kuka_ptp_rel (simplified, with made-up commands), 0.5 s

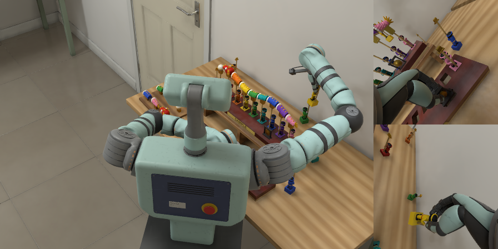R joints 78 71 -55 83 99 -106 63, 573 -397 282, -20 -25 -95, 98 -15 -16, 14, tips 13 27 104, 20 52 105, 5 54 105. L joints 71 11 -79 109 63 -93 89, 308 -140 70, -1 8 -100, -65 76 7, 0, tips 14 -31 104, 21 -44 106, 6 -43 105. Torso joints 300. Base. Camera -908 -142 1381, 73 13 -67, 16 -99 -2

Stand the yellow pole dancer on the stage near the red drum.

R: GRIP(0.4)
R: SET_thumb({thumb_x -1.0, thumb_y 1.0, thumb_z 0.2})
L: PTP_REL {A1 -0.79, A2 -0.27, A3 -0.69, A4 -0.95, A5 -1.20, A6 1.24, A7 -1.08}
